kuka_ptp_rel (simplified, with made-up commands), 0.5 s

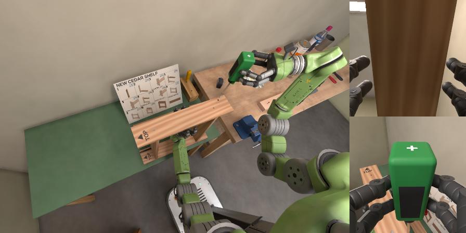R joints 28 22 75 72 135 -138 128, 491 -144 630, 49 81 -32, 86 -50 4, 34, tips 19 -21 144, 18 29 147, -18 28 147, -18 -22 144. L joints -21 16 -2 74 -37 114 -55, 478 44 406, 0 0 100, 100 -6 0, 99, tips 19 57 147, 18 -57 147, -18 -58 147, -18 58 147. Torso joints 758. Base. Camera 273 283 1035, 34 -29 -90, -45 -88 11

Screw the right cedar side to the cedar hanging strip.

R: PTP_REL {A1 -0.15, A2 -3.87, A3 -0.33, A4 3.07, A5 -1.33, A6 0.51, A7 -1.42}
R: GRIP(19.4)
L: GRIP(99.0)
